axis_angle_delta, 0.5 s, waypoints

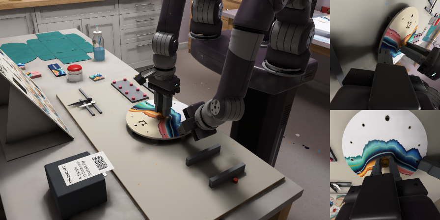R 388 3 63, 1 0 -100, -22 98 0, 25. L 392 118 54, 0 -71 -70, -1 -70 71, 1. Base. Camera 862 685 562, -50 -70 -51, -83 56 3

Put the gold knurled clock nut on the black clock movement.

right position: 0.0 0.0 -0.7; gripper: 1.9
left position: 0.0 -0.1 -0.5; rotation: 0.91 -0.42 0.04 0.4; gripper: 0.6
base: 0.0 0.0 0.0
